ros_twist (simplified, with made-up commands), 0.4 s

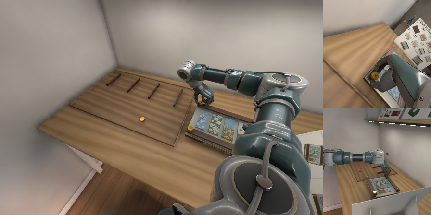R 381 -541 67, 0 0 -100, -74 -67 0, 31, tips 15 23 124, 24 69 125, 6 70 125, -10 40 65, -22 40 58. Base. Head -38 46. Camera 116 -55 555, 55 -42 -72, -61 -79 0

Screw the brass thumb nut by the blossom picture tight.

twist: {linear: {x: 0.003, y: -0.002, z: 0.000}, angular: {x: 0.00, y: 0.00, z: 1.36}}
gripper: {position: 0.031}
thumb: {thumb_x: 0.000, thumb_y: 0.000, thumb_z: 0.000}
index: {index_x: 0.000, index_y: 0.000, index_z: 0.000}
middle: {middle_x: 0.000, middle_y: 0.000, middle_z: 0.000}
ring: {ring_x: 0.000, ring_y: 0.000, ring_z: 0.003}
little: {little_x: 0.000, little_y: 0.000, little_z: 0.004}
cmd_vel: {linear: {x: 0.000, y: 0.000}, angular: {z: 0.000}}
head: {pan: 0.00, tilt: 0.00}
